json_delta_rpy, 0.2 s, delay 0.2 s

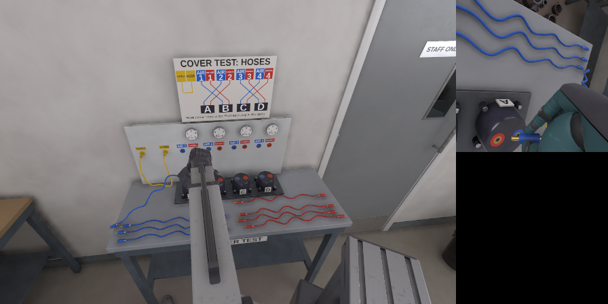R 468 -499 1016, 36 -68 -64, 34 73 -59, 0, tips 12 39 121, 17 60 122, 7 32 73, -8 29 70, -17 29 63. Base. Head -64 35. Camera -9 90 1696, 35 -74 -58, -90 -43 0

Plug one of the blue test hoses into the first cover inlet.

{"arm": {"position": {"x": 21.9, "y": -6.0, "z": 3.1}, "rotation": {"roll": 4.0, "pitch": -7.7, "yaw": -5.5}}}
